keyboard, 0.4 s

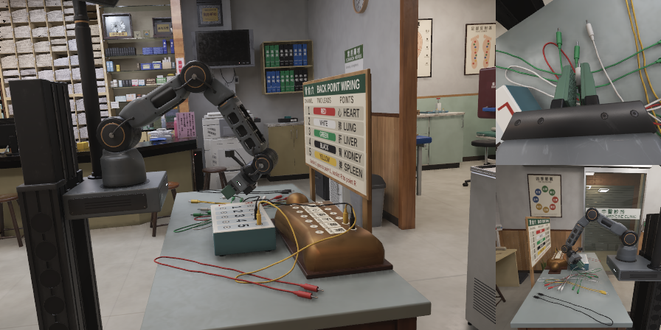R -86 304 1285, -70 60 38, 38 -12 92, 11. Base. Camera 390, -1 16 99, 100 6 0

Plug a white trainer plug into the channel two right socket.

> d15 r59 s36 i8 e6 l28 x11
